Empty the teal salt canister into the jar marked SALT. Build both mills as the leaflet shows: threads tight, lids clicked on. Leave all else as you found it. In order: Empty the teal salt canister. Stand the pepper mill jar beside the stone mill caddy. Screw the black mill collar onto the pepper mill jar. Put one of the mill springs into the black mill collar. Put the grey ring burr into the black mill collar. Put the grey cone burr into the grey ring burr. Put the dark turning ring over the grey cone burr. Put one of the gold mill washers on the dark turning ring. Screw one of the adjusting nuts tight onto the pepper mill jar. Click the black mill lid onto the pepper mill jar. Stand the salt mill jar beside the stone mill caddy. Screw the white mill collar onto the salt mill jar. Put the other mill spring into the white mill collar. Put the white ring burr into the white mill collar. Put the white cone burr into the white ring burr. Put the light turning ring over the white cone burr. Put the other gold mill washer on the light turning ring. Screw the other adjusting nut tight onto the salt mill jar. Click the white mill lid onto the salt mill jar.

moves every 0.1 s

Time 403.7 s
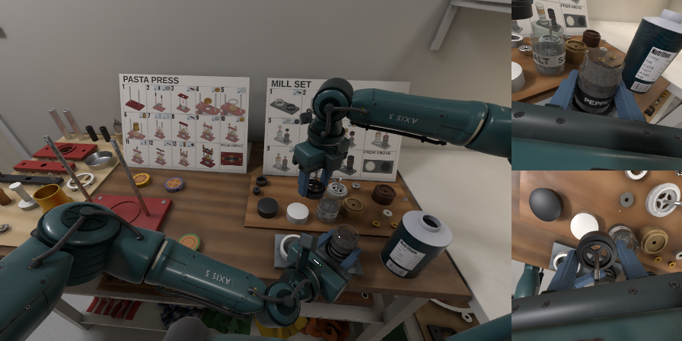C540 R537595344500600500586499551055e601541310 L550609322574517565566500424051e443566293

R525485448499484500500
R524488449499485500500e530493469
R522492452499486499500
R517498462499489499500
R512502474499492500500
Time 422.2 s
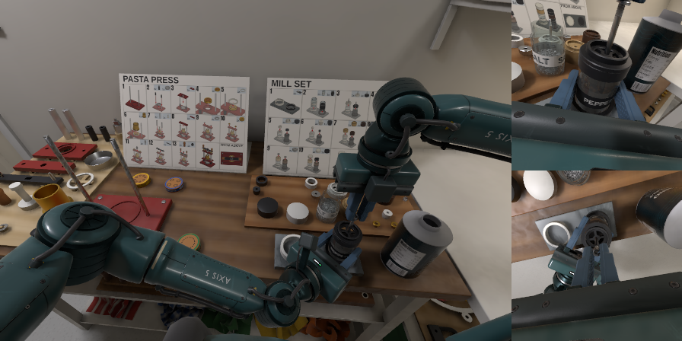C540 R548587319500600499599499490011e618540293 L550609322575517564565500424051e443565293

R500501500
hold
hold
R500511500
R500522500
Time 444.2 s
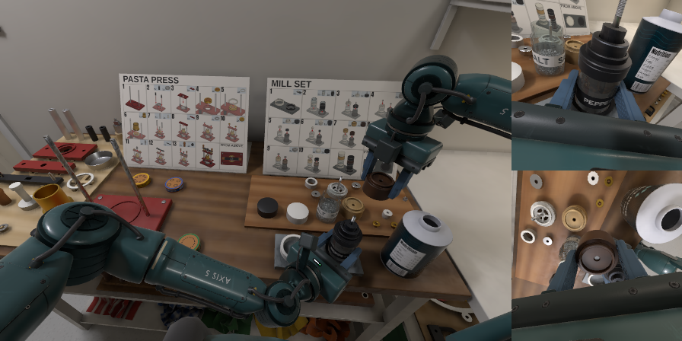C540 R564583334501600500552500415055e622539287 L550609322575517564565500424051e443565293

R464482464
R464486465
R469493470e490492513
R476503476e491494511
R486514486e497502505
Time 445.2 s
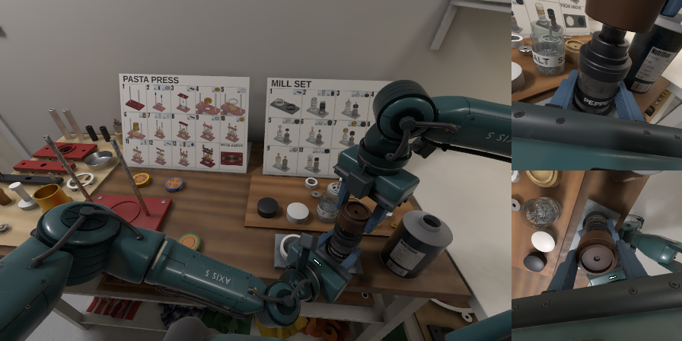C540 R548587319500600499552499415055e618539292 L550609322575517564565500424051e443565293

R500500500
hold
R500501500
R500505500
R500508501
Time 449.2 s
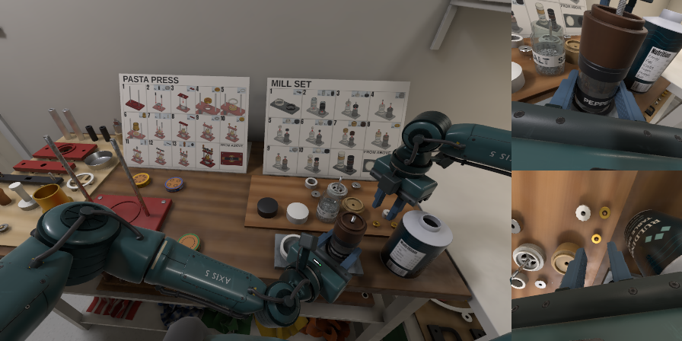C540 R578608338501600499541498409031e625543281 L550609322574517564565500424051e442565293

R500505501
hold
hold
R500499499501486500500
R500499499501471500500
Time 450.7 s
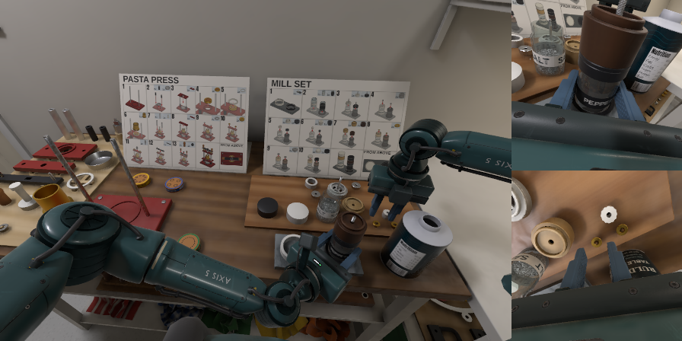C540 R579611338501600499594499465031e625544281 L550609322574517564565500424051e443565293

R500519500e498501505
R500521500e498501504
R500515500e498500504
R500508499
R500502500
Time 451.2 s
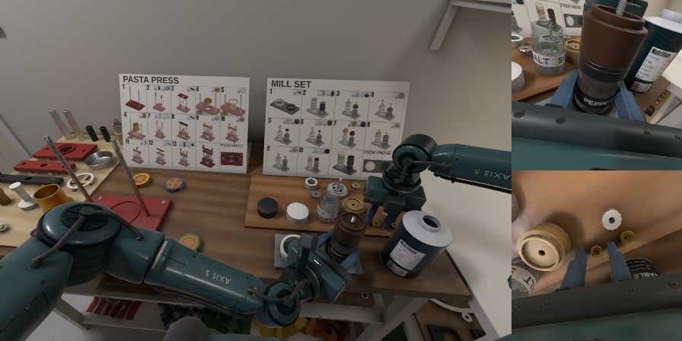C540 R578619338501600499594499465031e624544282 L550609322574517564565500424051e442565293

hold
R500500500500500500469
hold
hold
hold
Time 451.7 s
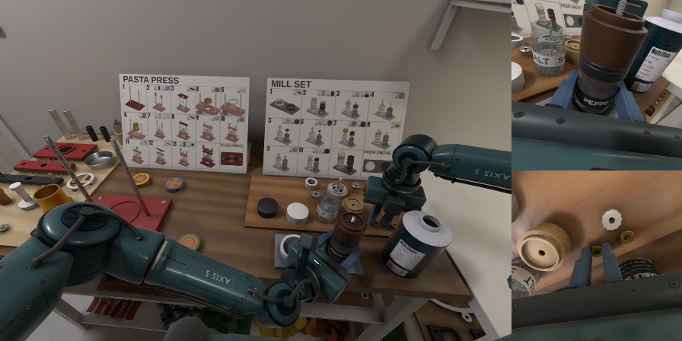C540 R578619338501600500594499465016e624544282 L550609322574517564565500424051e443566293

hold
hold
hold
hold
R500487499
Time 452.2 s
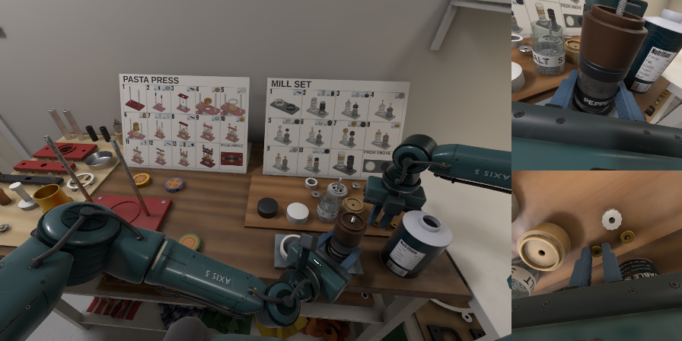C540 R578619338501600499594499465016e624544282 L550609322574517564565500424051e443566293

R498472498
R489459493
R480454487
R472454481
R468457478
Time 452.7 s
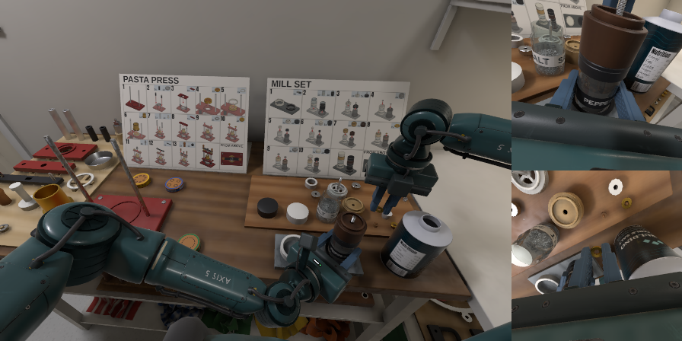C540 R569597332501600500594499465016e625541281 L550609322575517564565500424051e443566293

R464461476
R462465475
R462472475
R466479477
R475491483
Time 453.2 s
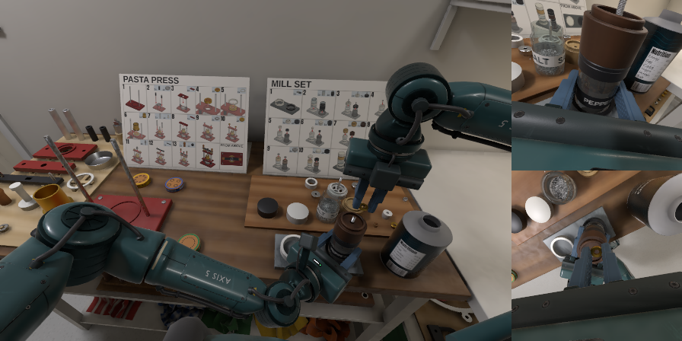C540 R551582320501600500594499465016e619539291 L550609322575517564565500424051e443566293

R485501490e493497509
R493504495e498497503
hold
hold
hold
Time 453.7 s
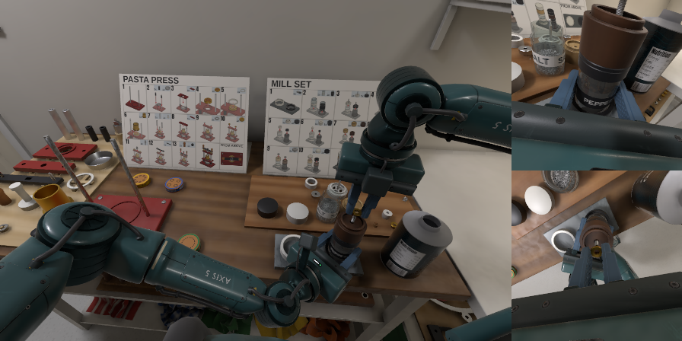C540 R548583318500600499594499465016e618538293 L550609322575517564565500424051e443565293

R500506501
R500512501
R500512501
R501508500
hold
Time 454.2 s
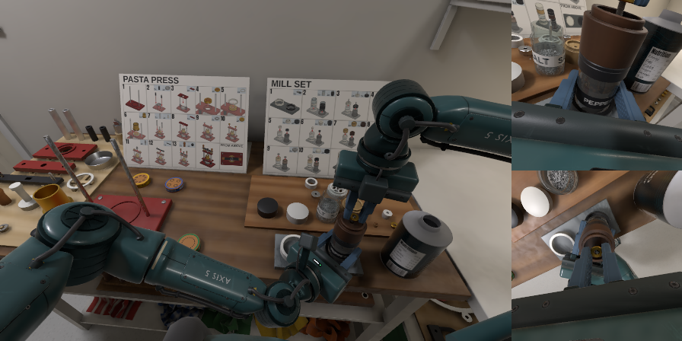C540 R548587319500600499594499465016e618539293 L550609322575517564565500424051e443565292

hold
hold
R499502500
R499504500500500500510
R500504500
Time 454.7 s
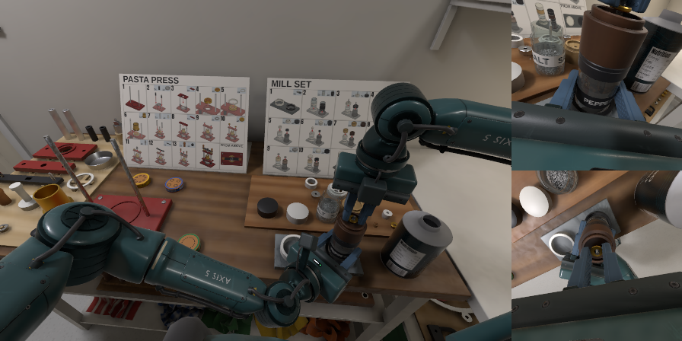C540 R548588319500600499594499465017e618540293 L550609322575517564565500424051e443565293

hold
hold
hold
hold
R500488500
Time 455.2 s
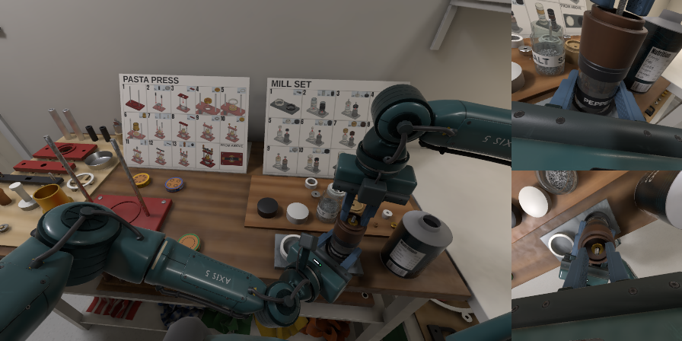C540 R548589319500600499594499465026e618540292 L550609322575517564565500424051e443565293

R500477502500499500500
R499477511500496500500
R498487522500493500512
R496501537500488500500
R496513549500484500500
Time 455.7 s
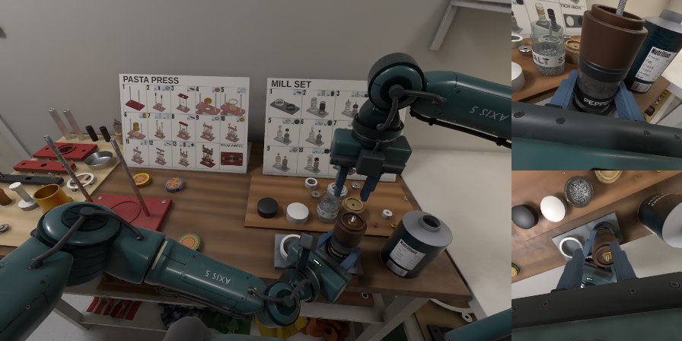C540 R547582330500600499597500477038e615538297 L550609322574517564565500424051e443566293

R496523553500483499500
R496528552500483499500e481506521
R496533549500484500500e480507519
R496535547501484500500e479510518
R497539541501486500500e481513515
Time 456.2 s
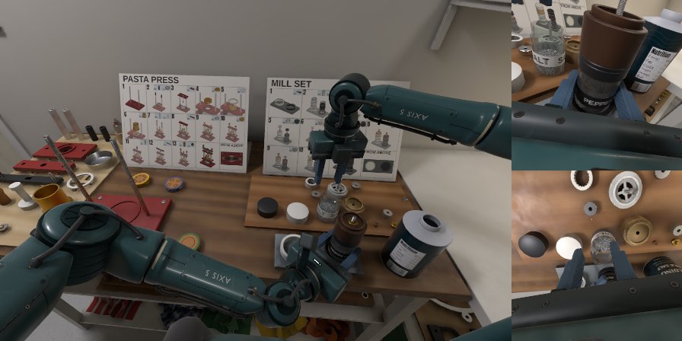C540 R546598356501600499600499507038e604542307 L550609322574517564565500424051e443565293

R497540535501488500500e480514514
R498535523501492500500e485512510
R499526513
R500514505501499500500
R500505502
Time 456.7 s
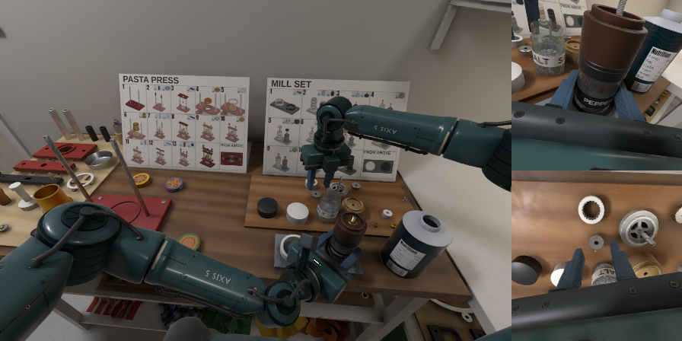C540 R545611364501600499599499516038e598548312 L550609322574517564565500424051e443565292

hold
hold
R500511499
R500520499
R500522499
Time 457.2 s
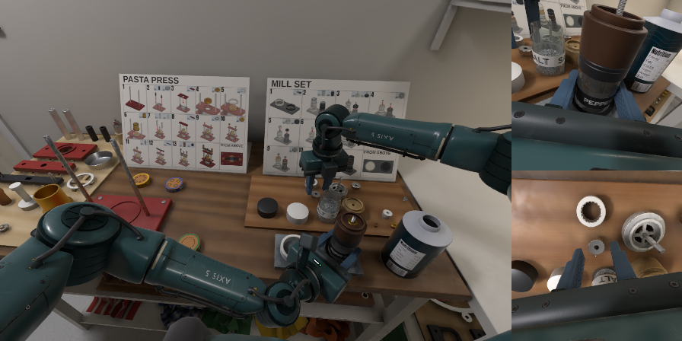C540 R545617364501600499599499516038e597549312 L550609322574517564565500424051e443566293

R500516500
R500509500
hold
hold
R500500500500500501462
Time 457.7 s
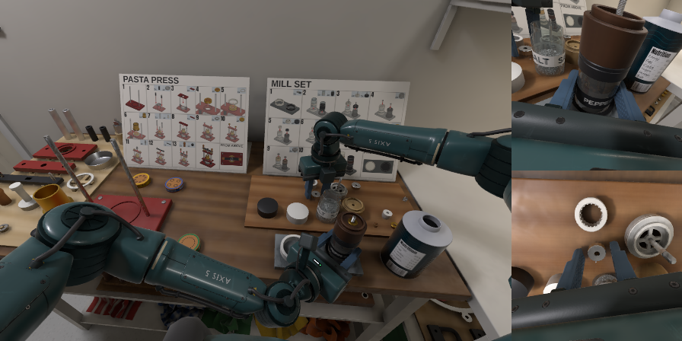C540 R545620364501600499599499516038e597551312 L550609322575517564565500424051e443566293

hold
hold
hold
hold
hold
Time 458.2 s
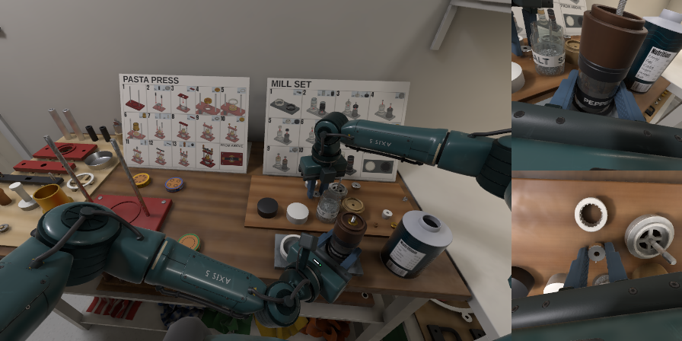C540 R545620364501600499599499516025e597551312 L550609322575517564565500424051e443566293

R500485499
R500469498500499500500
R501455491500496500500
R502451482500492500500
R502452471500488500500
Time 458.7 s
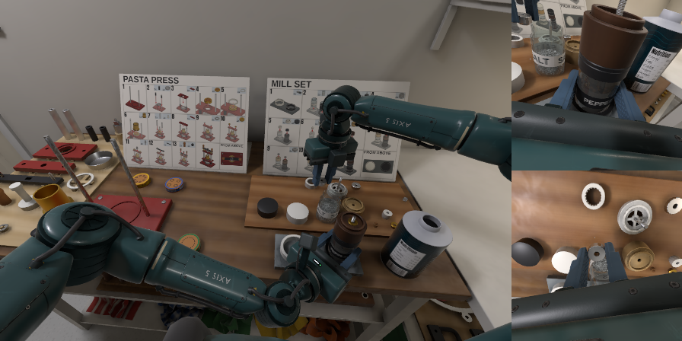C540 R545604360500600500598500521025e601545310 L550609322575517564565500424051e443566292

R503457462499485499500
R504463456499483499500
R504469452499481500500
R504475450499480500500
R504480449499480500500
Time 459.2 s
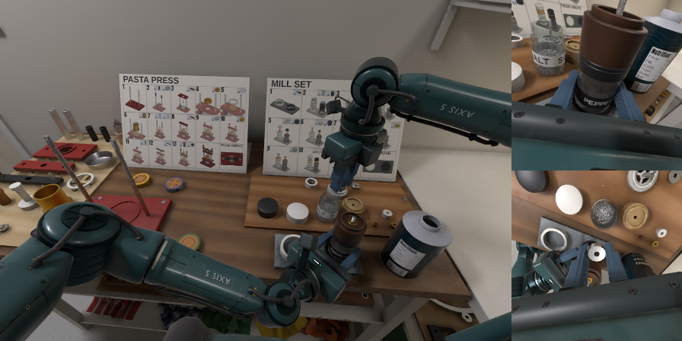C540 R547584336501600500585499553025e611540301 L550609322575517564565500424051e443566293

R504486452499481500500e516494481
R504492457499483500500e513494483
R502499469499487500500
R501503481499492500500
R500504491499496500500
